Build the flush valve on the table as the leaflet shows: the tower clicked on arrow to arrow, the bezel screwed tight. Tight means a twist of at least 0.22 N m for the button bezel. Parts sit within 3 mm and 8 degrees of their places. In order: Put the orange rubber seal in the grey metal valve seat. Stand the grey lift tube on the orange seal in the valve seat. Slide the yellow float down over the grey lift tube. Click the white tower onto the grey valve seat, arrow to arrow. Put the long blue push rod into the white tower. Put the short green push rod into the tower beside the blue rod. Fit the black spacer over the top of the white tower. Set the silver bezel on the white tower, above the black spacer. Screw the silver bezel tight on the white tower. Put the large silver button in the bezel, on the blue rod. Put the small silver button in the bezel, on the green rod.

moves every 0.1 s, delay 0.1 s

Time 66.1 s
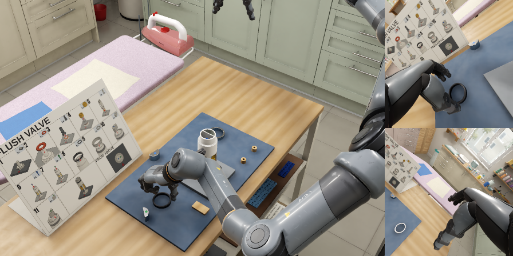C542 R531656552500600500411500546096t517487622i529606623m506607625r482607621e630646564 L475755455500600500588500453071t516497624i528410625m506410625r487460566e537688364

hold
L501508500
L501516500
L501518500
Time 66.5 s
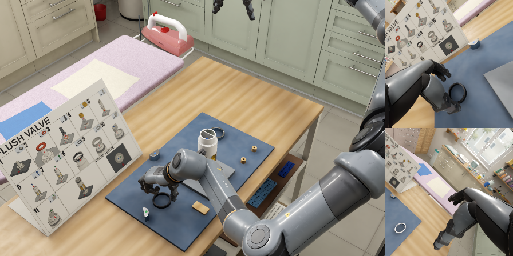C542 R531656552500600500411500546096t517487622i529606623m506607625r482607621e630646564 L475756455500600500588500453071t516497624i528410625m506410625r487460566e538689365

L500515500
L501509500
hold
L500500500
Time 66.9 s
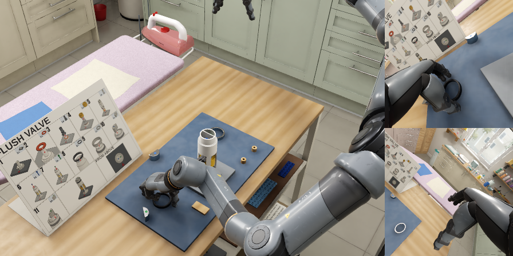C542 R531656552500600500411500546096t517487622i529606623m506607625r482607621e630646564 L475763455500600500588500453071t516497624i528410625m506410625r487460566e539692366

Lt501497500i500501500m500503500
Lt501495500i499506500m500505500
Li499509500
Lt500495500i500503500m500505500
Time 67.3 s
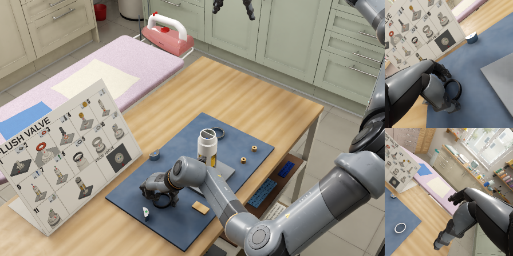C542 R531656552500600500411500546096t517487622i529606623m506607625r482607621e630646564 L475763455500600500588500453064t517494624i527414625m506413625r487460566e539692366

Lt500496500i500504500m500505500
Lt500496500m500505500
Li500502500m500501500
Lt500493499i500503499m500503499r500499498
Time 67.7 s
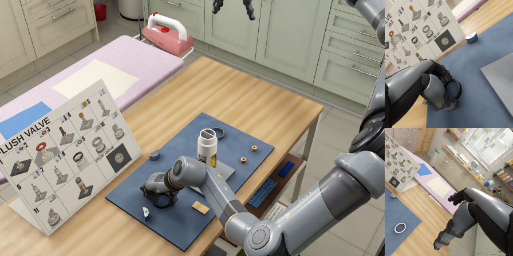C542 R531656552500600500411500546096t517487622i529606623m506607625r482607621e630646564 L475763455500600500588500453055t517490624i527418625m506418625r487460566e539692366

Lt500489499i500505499m500505499r500500497
Lr500500497
Lt501490499i499507499m500506499r500500497
Lt501492500i500505500r500500497
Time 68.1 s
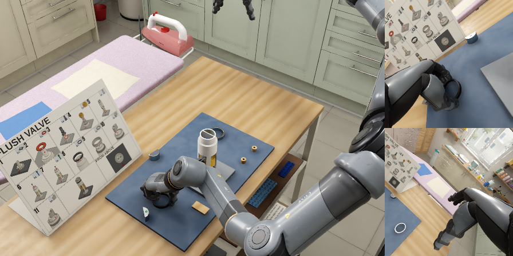C542 R531656552500600500411500546096t517487622i529606623m506607625r482607621e630646564 L475763455500600500588500453052t517488623i527419624m506418624r487460563e539692366

Lt501493500m500504500r500500497
Lt501494500i500503500m500503500r500500497
Lt500495500i500502500m500502500r500499498
L500497500t500497500r500499500
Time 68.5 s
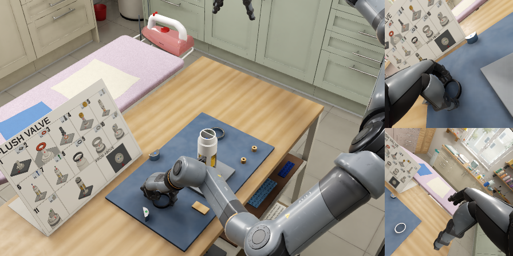C542 R531656552500600500411500546096t517487622i529606623m506607625r482607621e630646564 L475763455500600500588500453053t517489624i527420625m506419625r487460559e539692366

L501481500m500501500r500499502e496490494
L501463500t501495500m500502500r500500503e493483490
L501451501500499500500t501493500i500503500m500503500r500500501e491479489
L503446502t501492500i500504500m500504499r500500499e491479490
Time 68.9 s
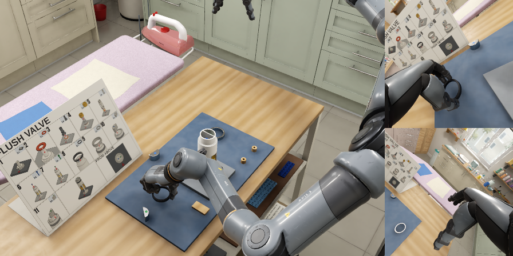C542 R531656552500600500411500546096t517487622i529606623m506607625r482607621e630646564 L475752455500600500589500454053t517489624i527420625m506419625r487459561e538688364

L505445503500499500500r500499497e492479492
L507445505t500494499m500503499e492479494
L510446507500499500500i500503500r500500499e491481498
L513447510t500495500i500502500m500502500r500500501e490483503
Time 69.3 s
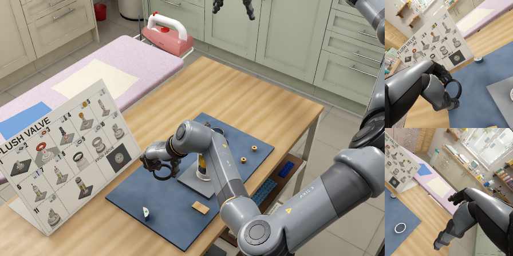C542 R531656552500600500411500546096t517487622i529606623m506607625r482607621e630646564 L478728457499600500589501455053t517489624i527420625m506419624r487458559e534679360

L519451514499499500500t500496500r500501502
L526457519499498500500m500501500
L535471525i500502500r500501502
L541485530500499499500t501495500m500502500
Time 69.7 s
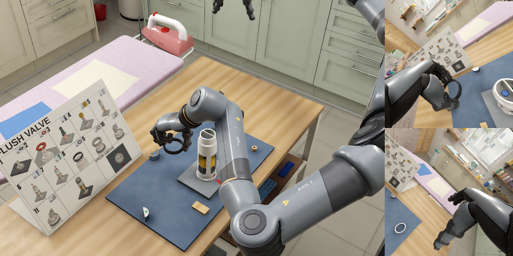C542 R531656552500600500411500546096t517487622i529606623m506607625r482607621e630646564 L487708463498600500590501457053t517489624i527420625m506419625r487459561e530673363

L544497532t501494500
L543504531500499500500i500503500m500503500r500499499e494511530
L535511525
L524515517m500503499
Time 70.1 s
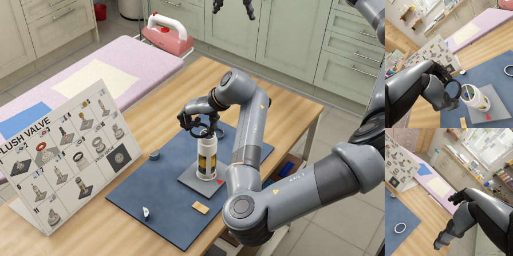C542 R531656552500600500411500546096t517487622i529606623m506607625r482607621e630646564 L506707476499600500591501459053t517489624i527419625m506419625r487459561e527677374

L512512508
L503505502500500499500t500496500i500502500
Lm500502500r500501501
Lt500494500i500503500
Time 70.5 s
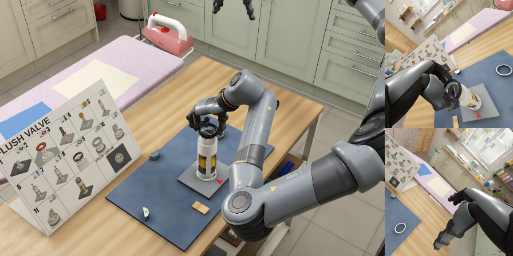C542 R531656552500600500411500546096t517487622i529606623m506607625r482607621e630646564 L511711480499600500591501459053t517489624i527420625m506419624r487458561e527681379

Lt500491499i500504499m500503499r500500499
L500503500m500504499r500499498
L500507500t501492499r500499497
L500509500t501494500i500503500m500503500
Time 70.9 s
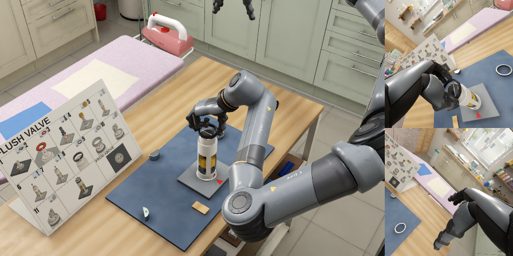C542 R531656552500600500411500546096t517487622i529606623m506607625r482607621e630646564 L511712480499600500591500459052t517488624i527420624m506419624r487458560e528681379

L500509500t501495500i500502500m500502500r500501500
L500509500t500496500r500500502
L500510500t500497500r500500503
L501510500t500496500r500500502
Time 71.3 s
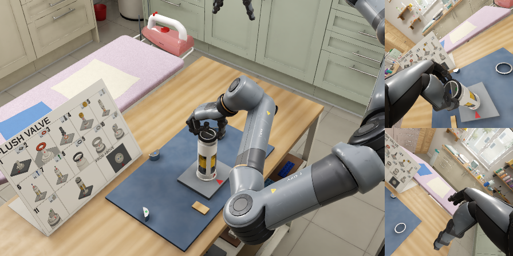C542 R531656552500600500411500546096t517487622i529606623m506607625r482607621e630646564 L510716480499600500591500459053t517489624i527419625m506419625r487458560e528682379

L500510500t500494500i500503500m500503500
L500506500t501491499i500504500m500504499r500500499
Lr500500497
hold
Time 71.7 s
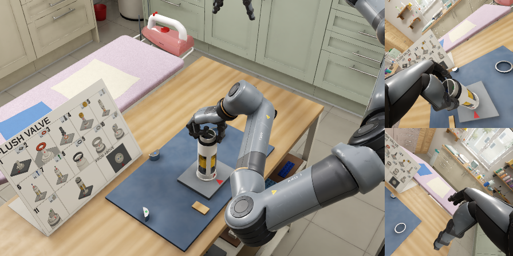C542 R531656552500600500411500546096t517487622i529606623m506607625r482607621e630646564 L511720480499600500591500459052t517488624i527420625m506419625r487458560e529684378

Lt500494500i500503500m500503500r500499498
Lt500496500i500502500m500502500
Lt500499500i500501500m500501500r500500501
Lt501500500i500499500m500500499
Lt500501500m500499500
Lt500502500i500498500m500498500
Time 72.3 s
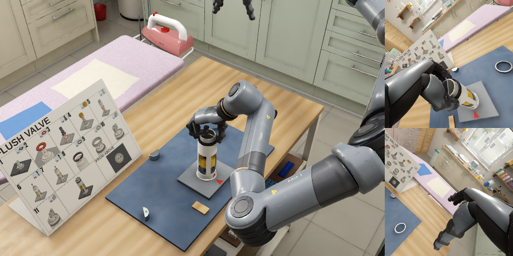C542 R531656552500600500411500546096t517487622i529606623m506607625r482607621e630646564 L511720480500600500591500459054t517489623i527419625m506418624r487458559e529684378

Lt500502500i500497500m500497500
Lt500505500i501494500m500494500r500501501
Lt500505500i501494500r500501504
Lr500501505
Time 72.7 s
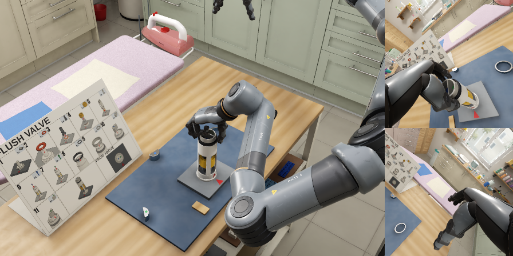C542 R531656552500600500411500546096t517487622i529606623m506607625r482607621e630646564 L511720480500600500591500459061t517492623i527415625m506414624r487459559e529684378

Lr500501505
Lr500500504
hold
Lr500500501
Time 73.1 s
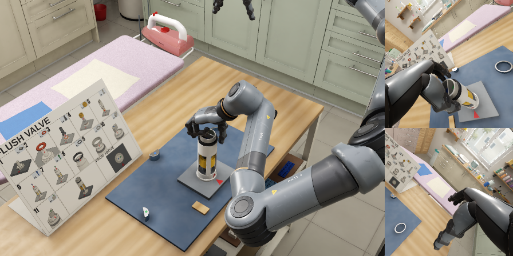C542 R531656552500600500411500546096t517487622i529606623m506607625r482607621e630646564 L511720480499600500591500459068t517495623i527411625m506411624r487460565e529684378

hold
hold
R507503509 L500484500500499500500t500501500i500499500m500499500
R514509519 L501471505500498500500
R519521525 L505486522500496501500m500499500e493497527
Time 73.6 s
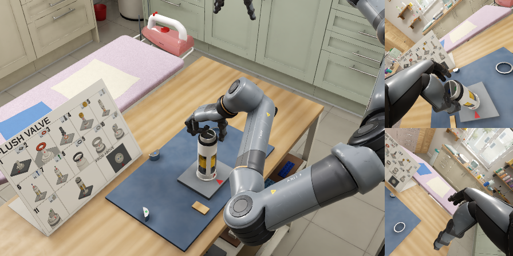C542 R532657554500600500411500546096t517487622i529606623m506607625r482607621e631646565 L510715480499600500591501460069t517496623i527411625m506411624r487460566e529683379

R521533528 L508511539500493501500e497506544
R520539530 L509527545499491500500e503512549
R519540529 L508534544500491500500e508513548
R519540526 L507536542500492500500e512512545
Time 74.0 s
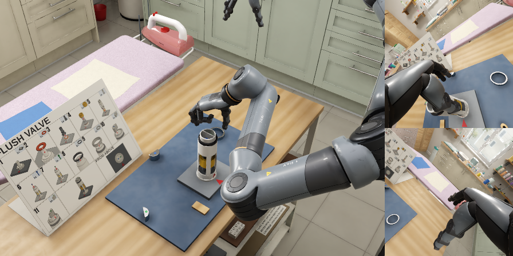C542 R541671566500600500411500546096t517487622i529606623m506607625r482607621e646648565 L514721496499600499595500469069t517496623i527410625m506410624r487460566e528685395

R519539525 L508536540501492500500e515510545
R520538525 L508536540501491501500
R520540526 L508537540501491501500
R518541526 L508538540501492500500
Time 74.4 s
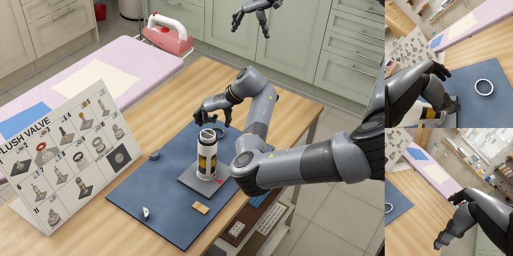C542 R550688577500600500411500545096t517487622i529606623m506607625r482607621e659647563 L517736514499600499598501482069t517496623i527410625m506410624r487460566e534689415

R517541524 L507539538501492500500
R513537517 L505536529501493500500
R508530511 L503530518501494501500e521495529
R504517504 L501518508e510495516
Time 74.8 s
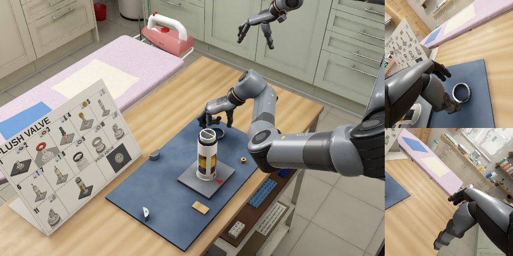C542 R556705587500600500411500545096t517487622i529606623m506607625r482607621e665649561 L520752528499600499600501493069t517496623i527410625m506410624r487460566e547690434

hold
hold
hold
hold
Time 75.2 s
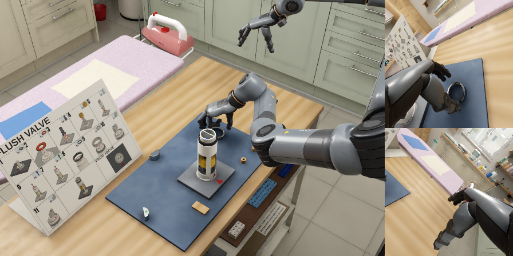C542 R557708587500600500411500545096t517487622i529606623m506607625r482607621e665650561 L520755529498600500600502495069t517496623i527410625m506410624r487460566e550689438

hold
L501509500e500498503
L501516499e500496505
L501517500500500499500e502495506
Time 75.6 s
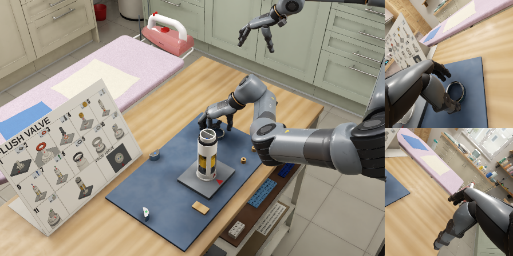C542 R557708587500600500411500545096t517487622i529606623m506607625r482607621e665650561 L520757529498600500600502495069t517496623i527410625m506410624r487460566e550689438

L500514500e502496506
L500508500e501497504
Le500499501
hold
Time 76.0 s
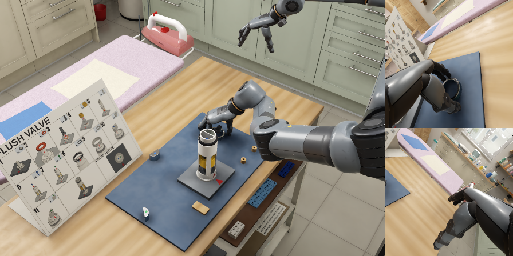C542 R557708587500600500411500545096t517487622i529606623m506607625r482607621e665650561 L520762529499600500600501495069t517496623i527410625m506410624r487460566e550687441

Lt500497500i500502500m500503500
Lt500494500i500505500m500505500
R500500500 Lm500505500
Lt500495500i500505500m500505500
Lt500496500i500505500m500504500
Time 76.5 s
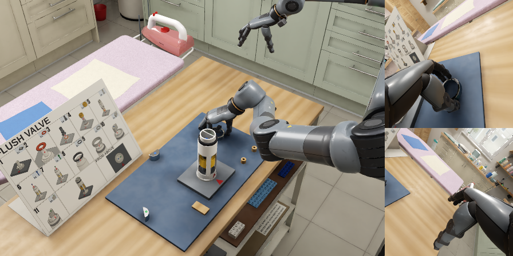C542 R557708587500600500411500545096t517487622i529606623m506607625r482607621e665650561 L520762529499600500600501495061t517492623i527414625m506415624r487460566e550687441

Lt500496500i500502500m500502500
Lt500490500i500504500m500504500r500500498
Lt501484499i500506500m500506499r500500497
Li500507500m500507499r500500497
Lt501484498i499509499m500509498r500500497
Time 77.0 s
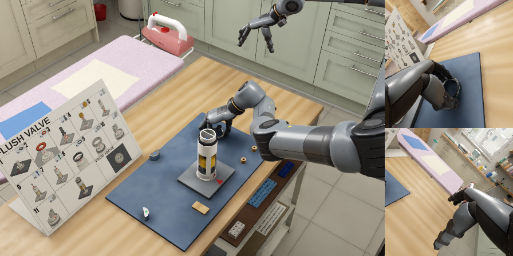C542 R557708587500600500411500546096t517487622i529606623m506607625r482607621e665650561 L520762529499600500600501495053t517487624i527417625m506418625r487460565e550687441

Li499510499r500500497
Lt501485498i499509499r500500497
Lt501487498i500507499m500507499r500500497
L500497500500499500500t501490499i500505500m500505500
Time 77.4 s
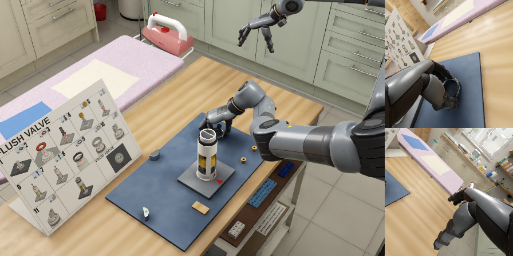C542 R557708587500600500411500545096t517487622i529606623m506607625r482607621e665650561 L520762529499600500600501495052t517487624i527418625m506419624r487460561e550687441

L500482500500495500500t501491500i500504500m500504500r500499498e491489502
L500465500500490500500t501493500m500503500r500499498e484477504
L500454498500487500500t501494500i500503500r500499499e483473505
L500449497499484500500i500504500r500499500e489475505
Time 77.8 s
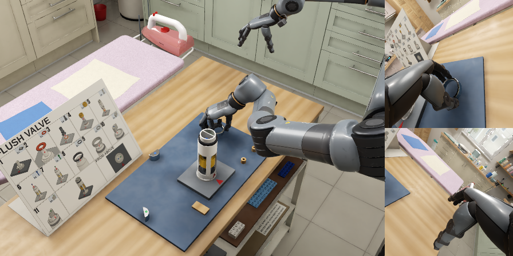C542 R557708587500600500411500546096t517487622i529606623m506607625r482607621e665650561 L520755529499600500600501503053t517488624i527418625m506418625r487459558e547682441

L500447495499483500500t501490499i500506500m500505499e492480505
L499447493499483500500t501486498i499508499m500507498r500499499e493481503
L498447490500483500500e490477502
L498448486500483500500t501487499i500507500m500506499e486469500
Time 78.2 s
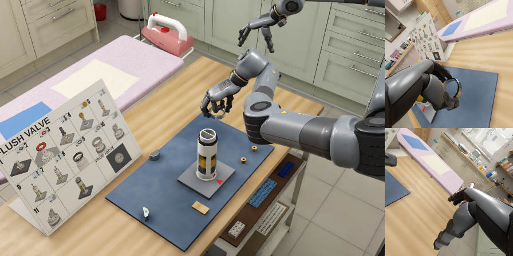C542 R557708587500600500411500545096t517487622i529606623m506607625r482607621e665650561 L520732527498600500596502527053t517488624i527418625m506419625r487458558e542673443

L496451479499483500500t500490499i500505500m500504500e482464495
L494456472499482499500t500492500i500503500m500503500e479461488
L492466463499482499500t500494500e477464481
L491477455499483500500i500503500r500500501e476467473
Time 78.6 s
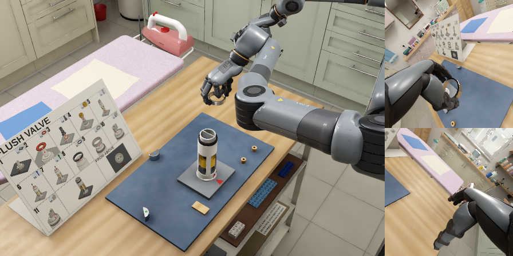C542 R557708587500600500411500545096t517487622i529606623m506607625r482607621e665650561 L518712519498600500586501551053t517488624i527418625m506418625r486457557e534658440

L490488449499483500500t501492499i500504499e477469468
Re501500500 L490497447499483499500t501487499i500506500m500506499e481469465
L490502447499483499500t501486499i500507500e485468466
L491505449499483499500t501488499i500506500r500500499e490468470
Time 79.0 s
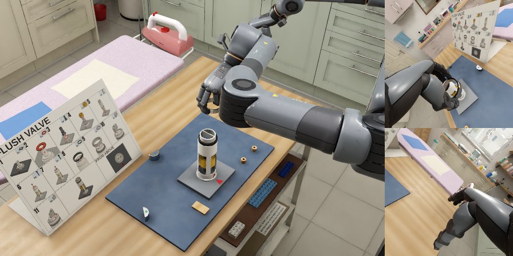C542 R557708587500600500411500545096t517487622i529606623m506607625r482607621e665650561 L513706498498600500571501571053t517488624i527418625m506418625r486457558e524645427

L493511460499485499500t501490499i500505500m500505499e495475479
L495515473499489499500t501492499m500504499e499482490
L497511486499494500500t501493499i500504499e500491496
Li500504500e500498498
